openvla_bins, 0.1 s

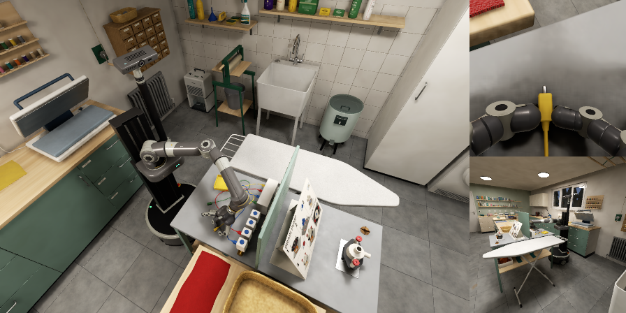R -107 424 1289, -50 72 48, -57 -69 46, 9, tips 0 -19 157, 30 110 168, 0 14 160, -30 116 164. Base. Camera 2134, -4 -66 -75

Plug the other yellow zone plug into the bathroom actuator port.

128 126 126 128 128 128 0 128 128 128 128 126 129 128 128 128 128 128 129 128 128 128
